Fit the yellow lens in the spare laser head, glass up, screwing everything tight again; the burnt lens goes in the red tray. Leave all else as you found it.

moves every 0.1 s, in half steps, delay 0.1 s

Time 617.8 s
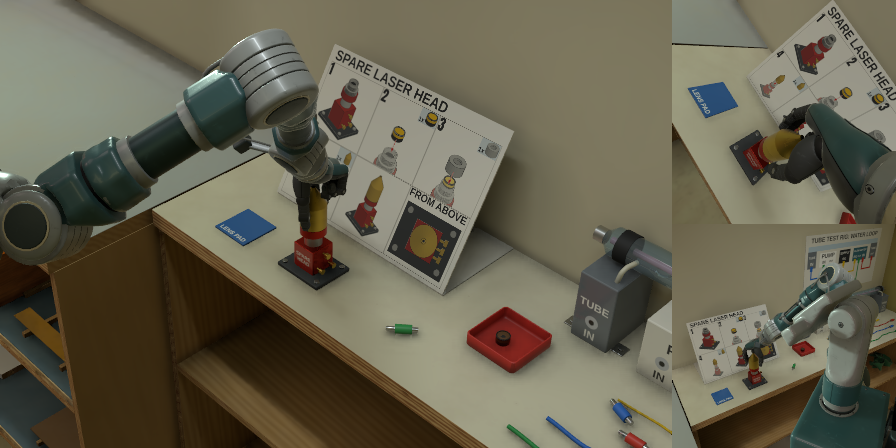C536 R495774630501600500524500597057t515511624i524582625m507583625r490541562l479539556e481666550

R496494501500396500500r500500502e492512551
R496502491496390501500r500500502e524548523
R501502491498388501500r500500502l500500502e530562527
R500500496498388501500r500500502e527572535
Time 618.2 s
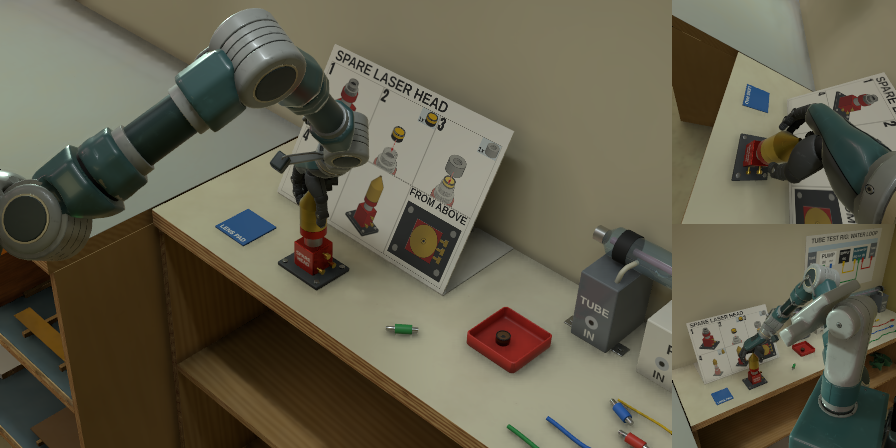C536 R495773630501600500452500588055t515512624i524582625m506582625r490540564l478539557e478665561

R496498500499388498500
R496500500499388498500l501500501
R496498500500390500500e496572571
R496500500498408501500
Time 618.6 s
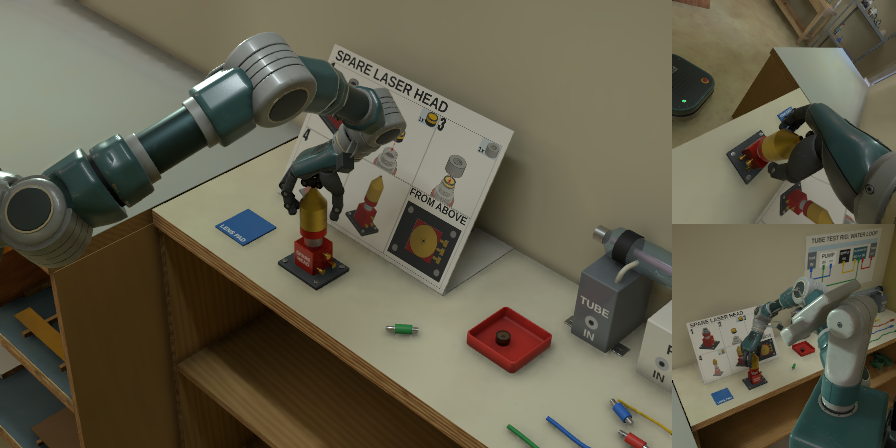C536 R495773630501600501403501525055t515512624i524582625m506582625r490540566l479539559e480677571

R497500497498428501500
R495498498500438500500e467524563
R494496496500448500500t500505500i500495500m500496500e452508569
Rt500510500i500490500m500490500
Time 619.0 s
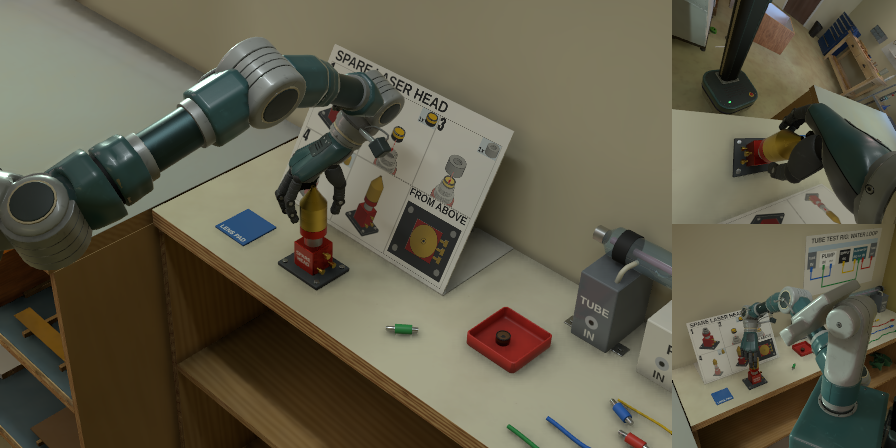C536 R495773630500600501404500472055t515512624i524582625m506582625r490540566l479539559e476685582

Rt500512500i500488500m500488500
Rt500501500i500499500m500499500
R499500498500518500500t501512498i499497499m500498499r500500499l500500499
R499502498500562500500t503528493i498490497m500491496r500500497l500500497e538498448
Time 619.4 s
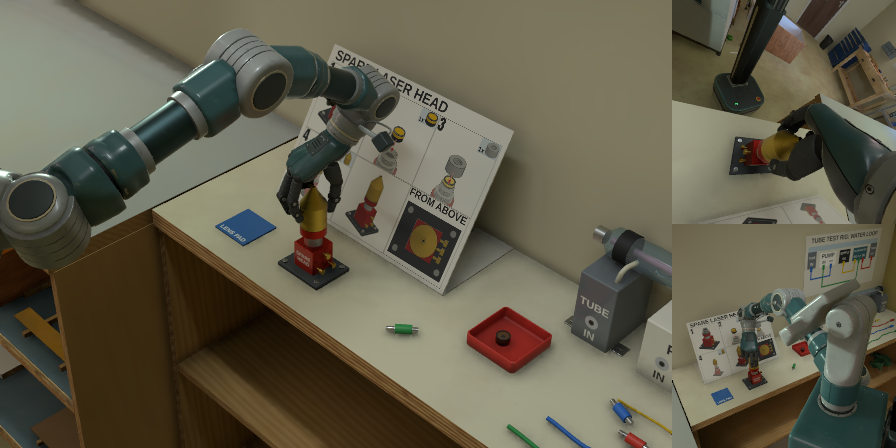C536 R495773630500600500406500467043t514517625i524575626m506575626r490540566l479539559e472685588

R499500498500598500500t505539487i498482495m499483494e558484408
R497498497501614502500t504536487r500500497
R495498498501616502500t505538486i498477494m500479493r500500497l501501498
R495496498502616499500l501501498
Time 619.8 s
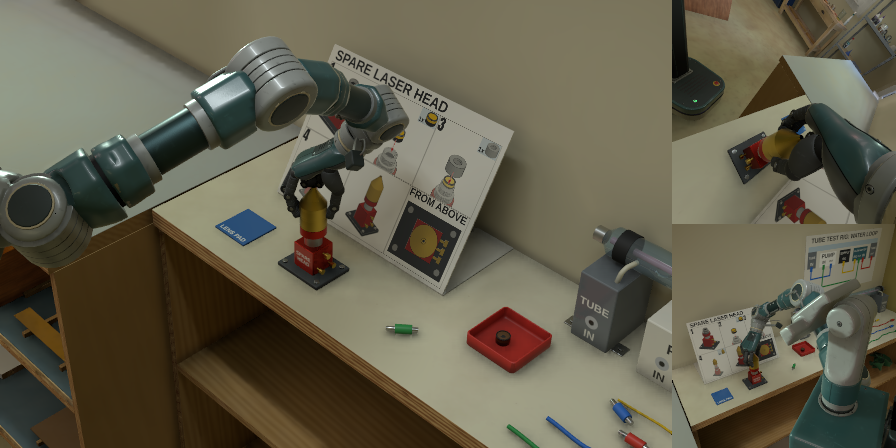C536 R495774630500600500406500534038t514521624i524575625m505574625r490540563l479539556e481680573

R496496500502616499500r500500497l501501498
R496498500501618502500i497479494m499480493r500500497l500500498
R497498499501618502500
R497498499502616499500t506537487i497481495m499482494r500501497l500500498
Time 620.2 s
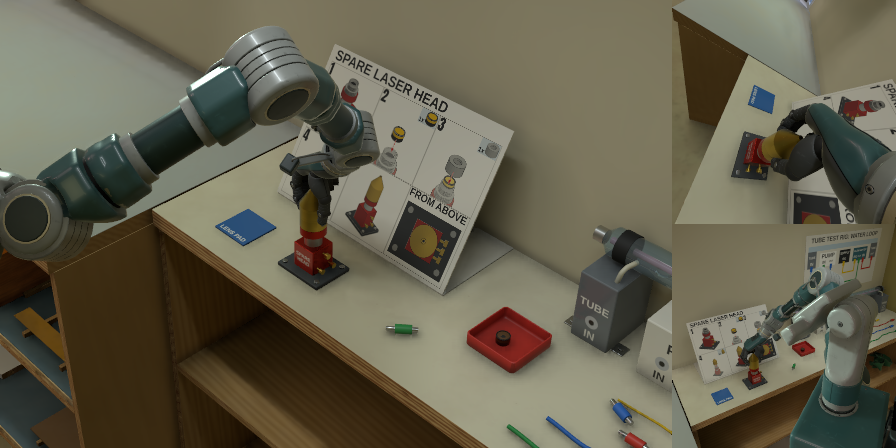C536 R495774630499600500472500596038t514520624i525573625m506573625r490540559l479540553e481666556

R497496499502616499500
R497498499500618500500t506536488i497482495m500483494l500501498
R497498499500610500500t508535489m499483494r500501499e497500508
R499498498499592498500t511534489i497483496l500501499e510518504
